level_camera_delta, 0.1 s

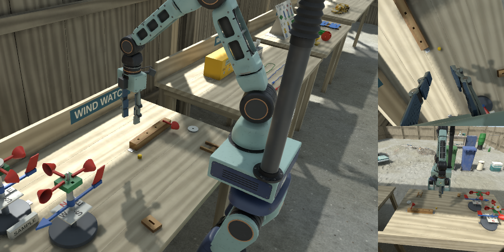R -159 693 1193, -2 100 1, 74 2 -67, 54. Base. Camera 919, 5 52 85, 100 -9 0

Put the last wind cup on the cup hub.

R526515553501536501500 B500500500
